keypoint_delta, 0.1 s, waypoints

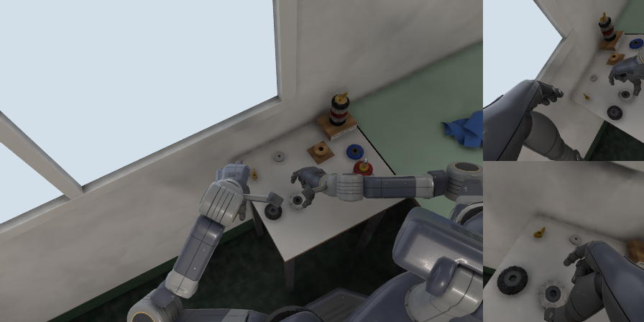R 54 1174 521, -35 93 -13, -34 0 94, 50, tips 15 2 124, 15 91 125, 7 43 74, -10 40 66, -21 39 60. L -94 908 407, 0 100 0, -7 0 -100, 96, tips 15 12 123, 21 -106 124, 4 -106 125, -13 -107 122, -28 -104 102. Base. Camera 1247, -10 87 48, 99 11 0

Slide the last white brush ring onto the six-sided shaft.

R498518498499499497501499507t500500500i500500500m500500499r500500499l500500500 L501500500 B500500500
